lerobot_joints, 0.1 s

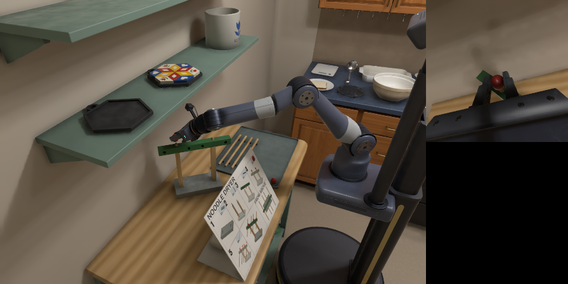R joints -33 54 46 -46 40 -121, 752 325 1161, 82 -2 -57, -2 -100 0, 25. Torso joints 582. Base. Camera 142 1182 1865, 37 -73 -58, -90 -44 -2
{"j1.pos": -32.8, "j2.pos": 54.1, "j3.pos": 45.5, "j4.pos": -45.7, "j5.pos": 39.7, "j6.pos": -121.2, "grip.pos": 23, "t1.pos": 581.8, "forward.pos": 0.0, "left.pos": 0.0, "turn_left.pos": 0.0}

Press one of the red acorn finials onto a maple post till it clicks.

{"j1.pos": -32.9, "j2.pos": 54.0, "j3.pos": 46.3, "j4.pos": -46.5, "j5.pos": 39.3, "j6.pos": -120.1, "grip.pos": 13, "t1.pos": 581.8, "forward.pos": 0.0, "left.pos": 0.1, "turn_left.pos": 0.0}
